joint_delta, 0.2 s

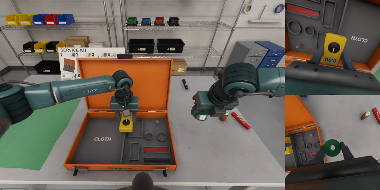R joints 108 58 -111 126 -107 72 -109, 441 -218 206, 38 0 -92, 1 -100 0, 49. L joints 79 22 -91 84 -100 84 -118, 493 72 99, 0 0 -100, 2 100 0, 56. Torso joints 444. Base. Head 0 40. Camera 115 0 562, 77 0 -64, 0 -100 0

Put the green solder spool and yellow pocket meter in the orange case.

R500500500501500500500496 L497442502437497493496496 B500500500 E499500
